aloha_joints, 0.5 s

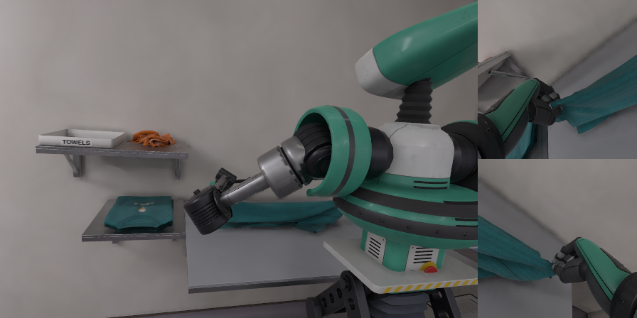R joints 51 63 -66 97 28 -38 56, 588 -312 964, 29 0 -96, 96 0 29, 0, tips 16 47 122, 20 60 126, 4 58 125, -13 53 122, -27 55 109. L joints 26 49 -31 93 27 -43 33, 597 311 949, 31 -1 -95, -95 1 -31, 0, tips 16 -46 121, 21 -62 125, 3 -60 124, -12 -56 122, -28 -58 109. Torso joints 358. Base. Camera -476 514 1354, 95 -24 -19, -22 -97 9
[0.454, 0.855, -0.533, 1.632, 0.474, -0.742, 0.576, 0.00, 0.016, -0.046, 0.121, 0.021, -0.062, 0.125, 0.003, -0.060, 0.124, -0.012, -0.056, 0.122, -0.028, -0.058, 0.109, 0.896, 1.108, -1.155, 1.693, 0.492, -0.672, 0.986, 0.00, 0.016, 0.047, 0.122, 0.020, 0.060, 0.126, 0.004, 0.058, 0.125, -0.013, 0.053, 0.122, -0.027, 0.055, 0.109, 0.358, 0.000, 0.000, 0.000]

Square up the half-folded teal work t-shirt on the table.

[0.271, 0.898, -0.499, 1.715, 0.327, -0.659, 0.721, 0.00, 0.019, -0.069, 0.109, 0.020, -0.044, 0.118, 0.004, -0.054, 0.122, -0.012, -0.057, 0.122, -0.028, -0.058, 0.109, 0.725, 1.165, -1.134, 1.775, 0.248, -0.614, 1.204, 0.00, 0.019, 0.071, 0.108, 0.020, 0.041, 0.118, 0.004, 0.050, 0.122, -0.013, 0.054, 0.122, -0.027, 0.056, 0.109, 0.360, 0.000, 0.000, 0.000]
